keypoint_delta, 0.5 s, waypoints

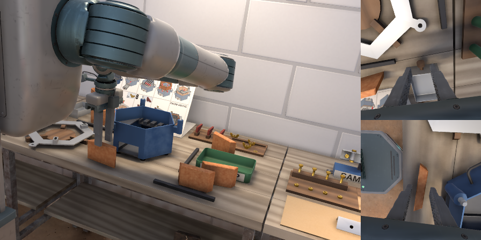R -200 505 1095, 0 100 0, 48 0 88, 40. L -434 520 1455, 12 96 25, -90 0 43, 42. Base. Camera 589, 4 35 94, 99 -11 0

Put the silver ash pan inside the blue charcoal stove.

R500516500500500500500500500 L500499499499500498499500499 B500500500
